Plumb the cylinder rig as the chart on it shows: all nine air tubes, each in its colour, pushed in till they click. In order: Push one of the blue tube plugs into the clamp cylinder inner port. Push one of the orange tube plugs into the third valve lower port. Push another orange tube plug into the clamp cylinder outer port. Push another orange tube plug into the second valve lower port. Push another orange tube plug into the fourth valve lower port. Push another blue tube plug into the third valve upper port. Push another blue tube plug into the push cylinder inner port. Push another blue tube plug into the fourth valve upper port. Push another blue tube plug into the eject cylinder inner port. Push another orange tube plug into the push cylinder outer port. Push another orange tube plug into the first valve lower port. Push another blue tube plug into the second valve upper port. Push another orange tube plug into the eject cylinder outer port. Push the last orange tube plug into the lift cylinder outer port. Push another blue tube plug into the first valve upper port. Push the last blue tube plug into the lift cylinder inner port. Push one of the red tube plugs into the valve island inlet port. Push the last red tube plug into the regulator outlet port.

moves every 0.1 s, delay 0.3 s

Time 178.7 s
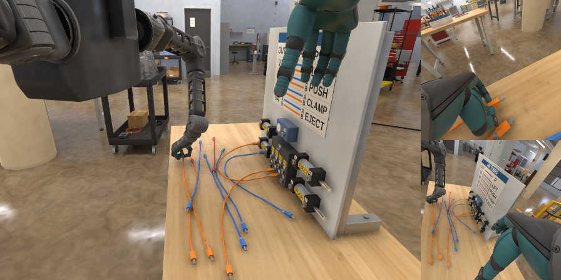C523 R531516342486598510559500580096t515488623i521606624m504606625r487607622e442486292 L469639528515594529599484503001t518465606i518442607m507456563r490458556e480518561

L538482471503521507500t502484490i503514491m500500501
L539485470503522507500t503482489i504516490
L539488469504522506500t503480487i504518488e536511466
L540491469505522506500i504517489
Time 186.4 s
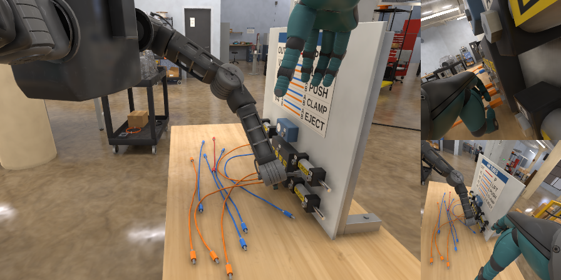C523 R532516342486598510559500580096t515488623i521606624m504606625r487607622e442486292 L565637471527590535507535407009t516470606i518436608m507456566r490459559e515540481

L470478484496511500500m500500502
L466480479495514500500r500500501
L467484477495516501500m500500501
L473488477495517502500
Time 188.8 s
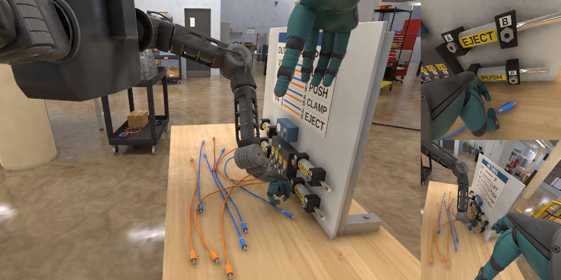C523 R532516342486598510559500580096t515488623i521606624m504606625r487607622e442486292 L563636435518596478420501440008t517470606i518436608m506457574r490460566e523525490

L506510488500498500500
L507513488501498500500
L505514492
L502512497500499499500e494513495
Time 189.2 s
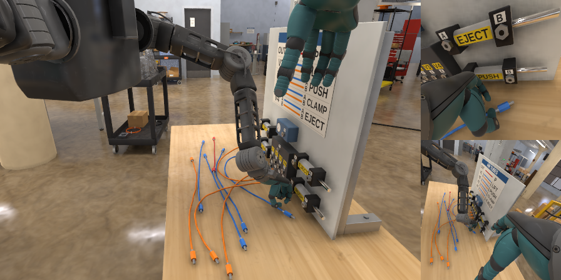C523 R532516342486598510559500580096t515488623i521606624m504606625r487607622e442486292 L565638433518596478421501439008t517470606i518436608m506457574r490460566e522527488

L500509500e495512501
L500506500e496510503
L501503500
hold
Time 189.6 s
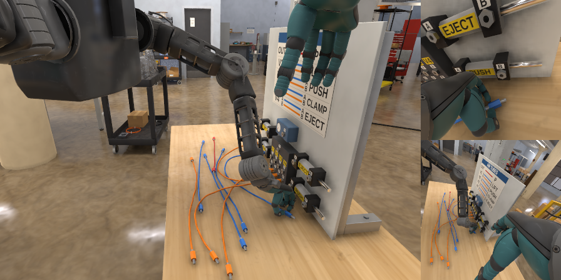C523 R532516342486598510559500580096t515488623i521606624m504606625r487607622e442486292 L567644430519596480422502437008t517470606i518436608m506457574r490460566e520532483

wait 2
Lt500495501i500505500
hold
Lt500496500i500506500
Lt500502499i500501499
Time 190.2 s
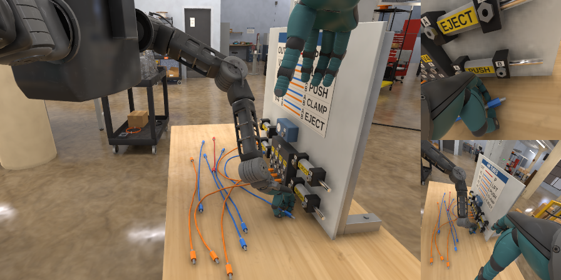C523 R532516342486598510559500580096t515488623i521606624m504606625r487607622e442487292 L567645430519596480422502437008t517470606i518436608m506457574r490460566e519535484

Lt501494496i502508495m500500498r500500499
Lt502485491i503515490m500500497r500500497
Lt503479487i504519487m500500497
Lt503481488i503518488m500500497r500500497
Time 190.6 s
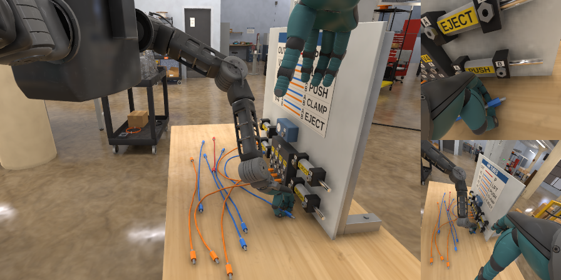C523 R532516342486598510559500580096t515488623i521606624m504606625r487607622e442487292 L567645430519596480422502437003t517467607i518440609m506457574r490460566e519535484

Lt503480488i502519488m500500497r500500497
Lt503481489m500500497
Lm500500497r500500497
Lt503481488m500500497
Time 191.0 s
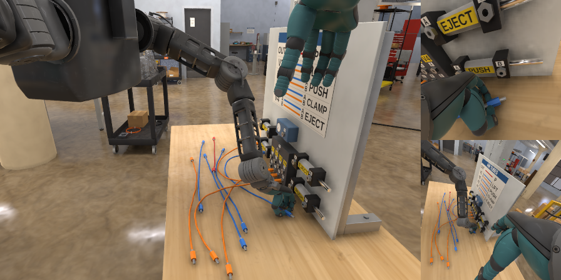C523 R532516342486598510559500580096t515488623i521606624m504606625r487607622e442487292 L567645430519596479422502437000t518464605i519442606m506457571r490460563e519535484

Lm500500497r500499497
L500498500
L500493500m500499498r500499498
L498487501500499501500
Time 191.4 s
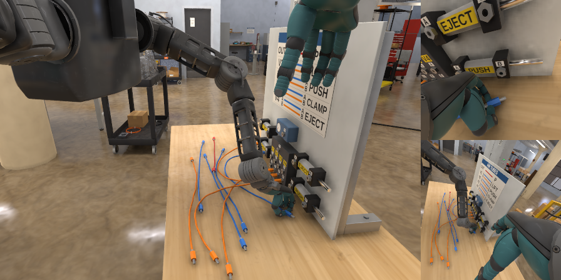C523 R532516342486598510559500580096t515488623i521606624m504606625r487607622e442487292 L567645430519596479422502437000t518464605i519442607m506456567r490460559e519535484

L494480504500498501500
L485476508499495501500m500499499r500498499
L474475514499491501500
L466476518499487502500
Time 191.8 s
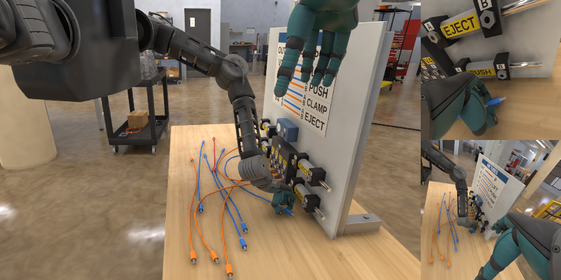C523 R532516342486598510559500580096t515488623i521606624m504606625r487607622e442487292 L566642430519596479422502437000t518464605i519442607m506456564r490459557e520533485

L463477521499485503500
L464480525499484503500
L470482530498482503500
L477485535498479503500
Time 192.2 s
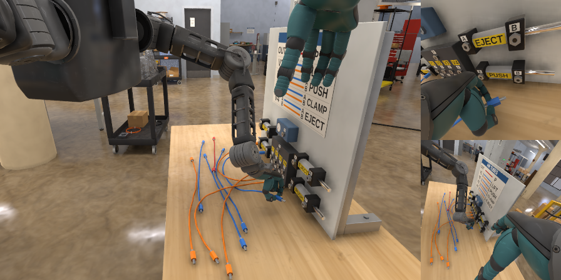C523 R532516342486598510559500580096t515488623i521606624m504606625r487607622e442487292 L556631435520596480431499428000t518464605i519442607m506455563r490457556e522526494

L486488541498476503500
L493492544497475503500
L499496546497475503500
L504501545496475502500
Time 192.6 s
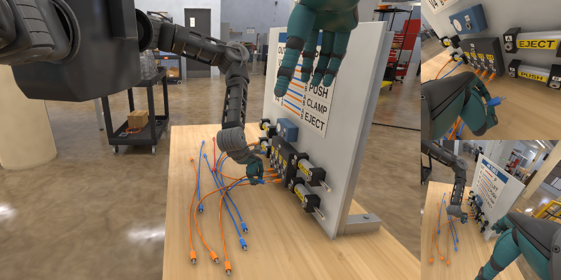C523 R532516342486598510559500580096t515488623i521606624m504606625r487607622e442487292 L543623448521596482453494412000t518464605i519442607m506455563r490457556e522523506

L509504542496476501500
L514507536497481501500
L519508527498487501500
L521509517499492501500
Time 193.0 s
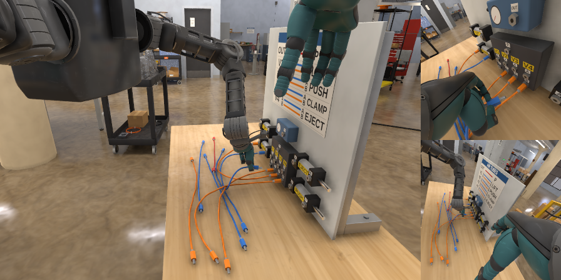C523 R532516342486598510559500580096t515488623i521606624m504606625r487607622e442487292 L542621468524596485489487401000t518464605i519442607m506455563r490457556e517522521

L522509508
L520508502
L515506501500500499500
L508503501
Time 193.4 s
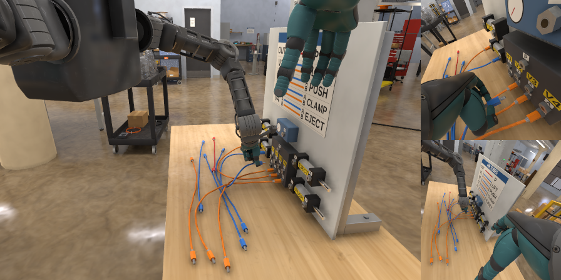C523 R532516342486598510559500580096t515488623i521606624m504606625r487607622e442487292 L549625480526596487511484402000t518464605i519442607m506455563r490457556e514522527

L503501500
hold
L500500500
hold
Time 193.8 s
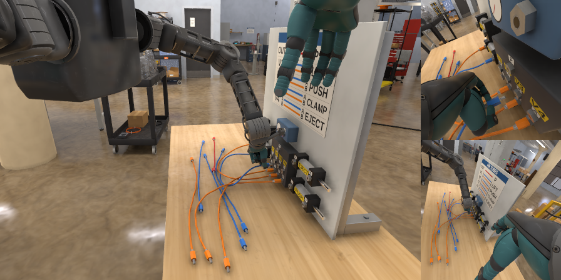C523 R532516342486598510559500580096t515488623i521606624m504606625r487607622e442487292 L556627481526596488512484402001t518464605i519442607m506455563r490457556e515523525

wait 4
L504501500500500501500
L509503499499499501500
L511503499499499501500
L510502500500499501500
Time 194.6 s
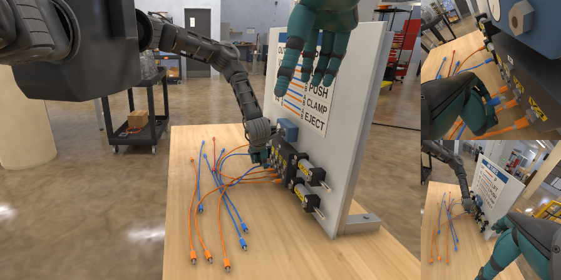C523 R532516342486598510559500580096t515488623i521606624m504606625r487607622e442487292 L556627481526596487512484402001t518464605i519442607m506455563r490457556e515523525

L508501500
L507500500e503497495
L506499501
L505499501
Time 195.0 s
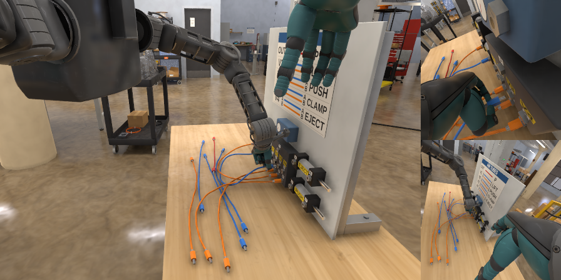C523 R532516342486598510559500580096t515488623i521606624m504606625r487607622e442487292 L560629481525596487514483402001t518464605i519442607m506455563r490457556e516524522

hold
L503499500
L503499500500500499500
hold
